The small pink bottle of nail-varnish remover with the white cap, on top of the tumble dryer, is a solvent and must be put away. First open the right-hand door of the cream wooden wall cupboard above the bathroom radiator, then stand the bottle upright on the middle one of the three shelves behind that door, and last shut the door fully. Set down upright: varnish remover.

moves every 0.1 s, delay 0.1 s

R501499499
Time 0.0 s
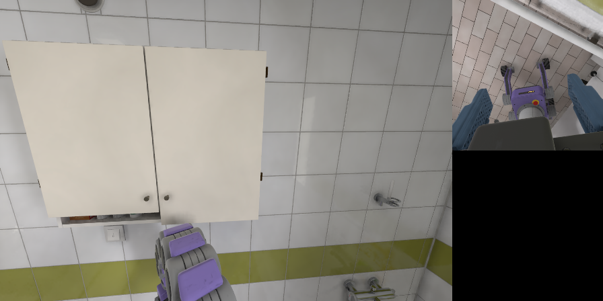C512 R449700371500600500575500566094e471589341

B500502499
B500509496
R500498499 B500518492
B500527488
B500536484
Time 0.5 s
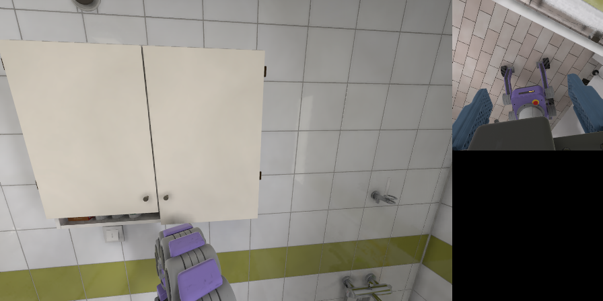C512 R448700370500600499575501566094e469589339

B499543481
B499550478
B500555475
B501560473
B501564471
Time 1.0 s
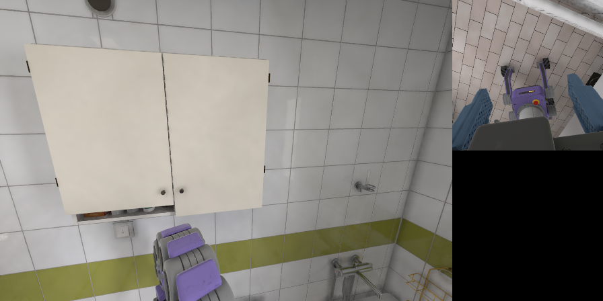C512 R448700370500600500575500566094e468589339

B500567470
B500569469
B501570469
B501570469
B500568469
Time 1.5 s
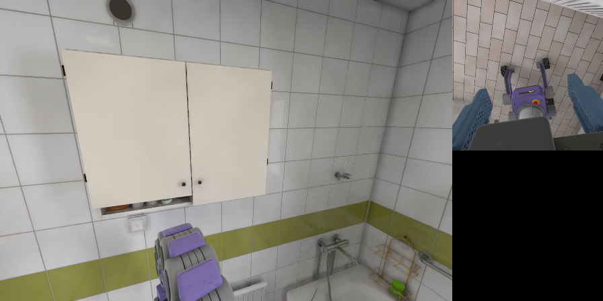C512 R449700371500600500575500566094e470589340

B500565471
B501560473
B501556475
B500549478
B500543481
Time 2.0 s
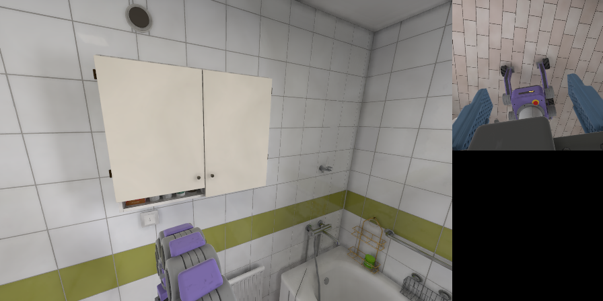C512 R450700371500600500575500566094e473589343

B500535484
B500527488
B499518492
B499509496
hold
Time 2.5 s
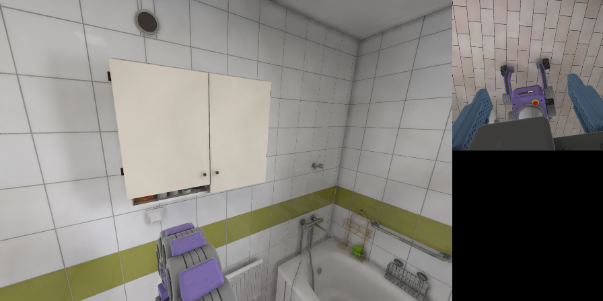C512 R451699372500600500575500566094e474589343

hold
hold
hold
hold
R500498499
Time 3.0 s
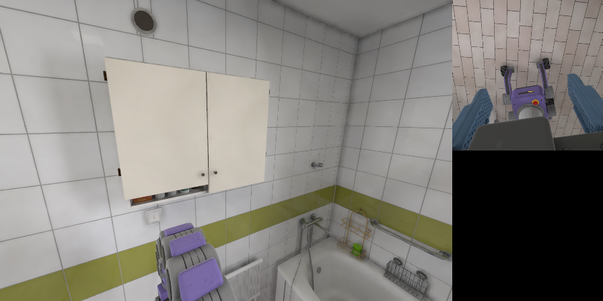C512 R449700371500600500575500566094e471589341

R501495499e499498501
R501490499e499493501
R501484500e499487502
R501479500e499482502
R501475499e500478501
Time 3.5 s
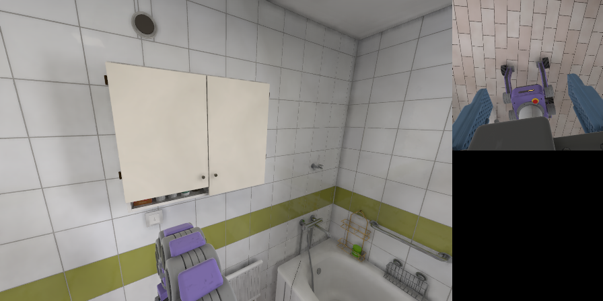C512 R450699371500600500575500566094e471590341

R501472499e500476500
R500473499e499477500
R500476499e499479501
R501477499e499480501
R501478500e499481501
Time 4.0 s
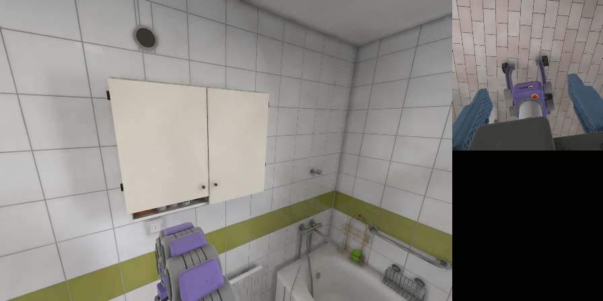C512 R449698371500600500575500566094e471589341

R501478499e499481501
R501478499e499480501
R501478499e498480501
R501477500e499480501
R501479500e499482501
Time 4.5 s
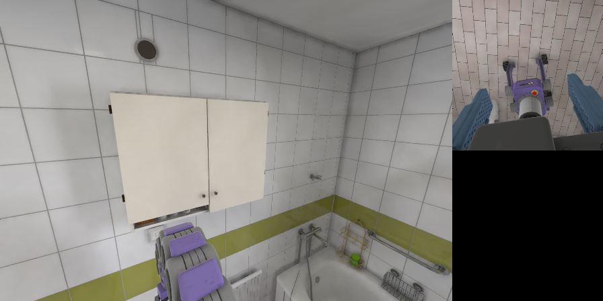C512 R450698371500600500575500566094e471589340

R501480499e499483501
R501481499e499483502
R500478499e499481502
R500477499e499480501
R501479499e498481501
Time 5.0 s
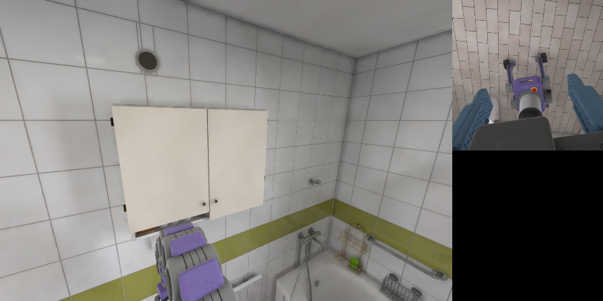C512 R449698371500600500575500566094e471589340

R501484499e497485503
R501490499e498491503
hold
hold
hold
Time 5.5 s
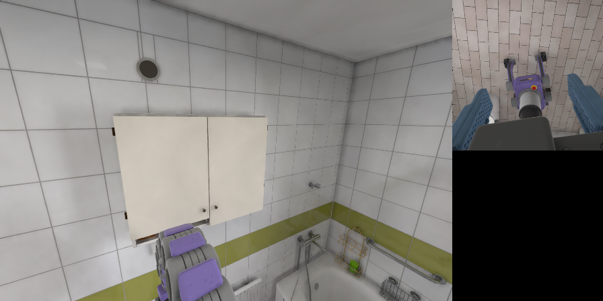C512 R450700371500600500575500566094e471589341

hold
R503495501502498500460
R505491502504496500460
R509485504507492501460
R513480507510489501460
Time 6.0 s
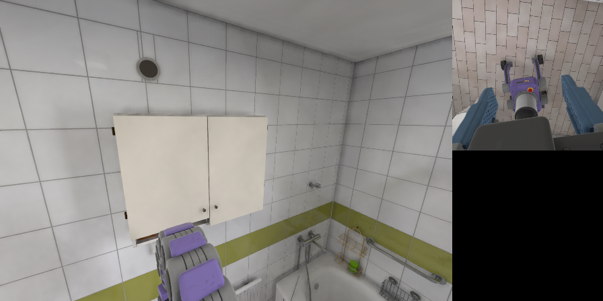C512 R451698372500600504572497570075e472588340

R516478507512487500467
R515478508513487501500
R515476509513487501500
R517476509512487501500
R515473510513487502500
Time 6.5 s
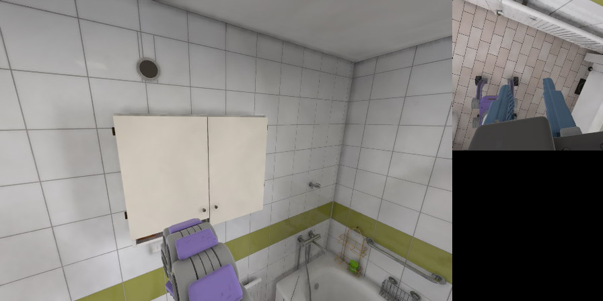C512 R459686377494596526553481583038e480578331

R516475509513487502500
R516474510514487503500
R516473510514488504500
R516472511514489504500
R517471512514489504500
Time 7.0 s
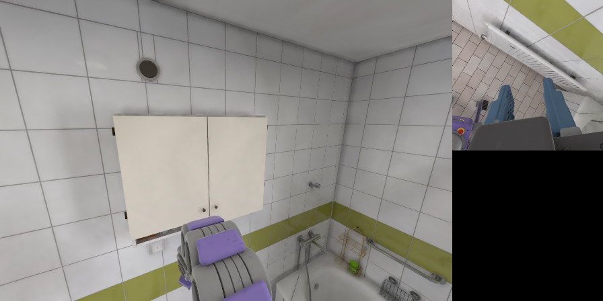C512 R467673383480586547535462586038e493570323

R517471511514489504500
R517468513515490505500
R518468514516492505500
R518469514516493505500
R518466516517493505500
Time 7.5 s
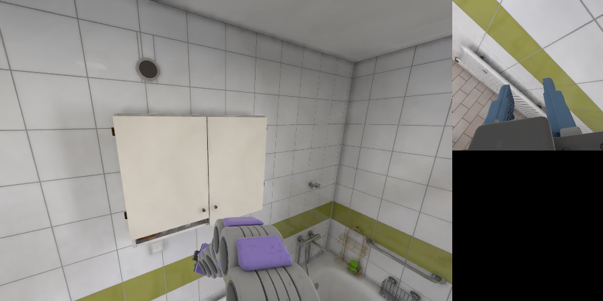C512 R475656390463568564524441577038e512565318

R518464517517495506500
R519463517518496506500
R519463517518497505500
R519463518518499505500
R518462519519500505500
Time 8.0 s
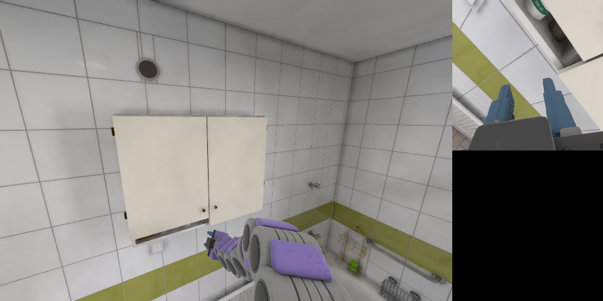C512 R485637400452541578525421556038e527565316

R518463518519501504500
R519463518519503503500
R518464517518503502500e500504506
R516467516517503502500e502505508
R513476512513503501500
